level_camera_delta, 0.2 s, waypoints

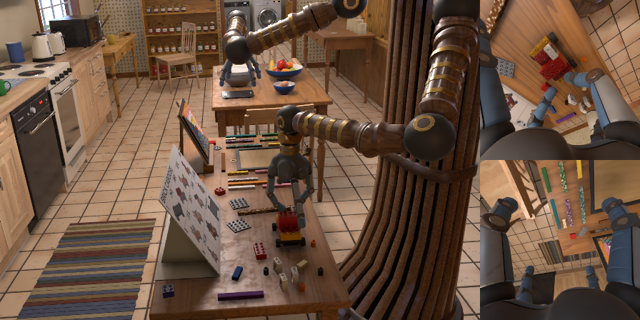R -18 523 2236, 0 100 0, -83 0 -56, 195, tips 0 -110 179, 109 0 179, 0 109 179, -109 0 179. L 127 702 1271, 0 100 0, 99 0 14, 29, tips 0 24 179, 145 0 158, 0 -24 179, -145 0 158. Base. Camera 1598, -2 39 92, 100 4 0

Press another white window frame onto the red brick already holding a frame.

R500500500t500500500i500500500m500500500r500500500 L483502449500492500501t500500500i501500499m500500500r499500499 B500500500
